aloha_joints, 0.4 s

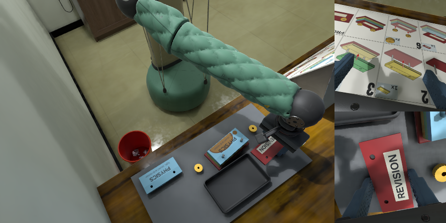R joints 46 16 -52 49 45 -77 -74, 930 -182 22, 0 0 -100, -99 -14 0, 55. L joints 47 35 -55 93 55 -97 45, 806 195 245, 0 0 -100, 0 100 0, 110. Torso joints 930. Base. Camera 1020 -542 654, -51 20 -84, 50 86 -10
[0.817, 0.605, -0.961, 1.625, 0.968, -1.695, 0.789, 1.00, 0.810, 0.271, -0.916, 0.857, 0.777, -1.346, -1.285, 0.50, 0.930, 0.000, 0.000, 0.000]

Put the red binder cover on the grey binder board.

[0.817, 0.605, -0.961, 1.625, 0.968, -1.695, 0.789, 1.00, 0.811, 0.269, -0.917, 0.855, 0.777, -1.346, -1.285, 0.64, 0.930, 0.000, 0.000, 0.000]
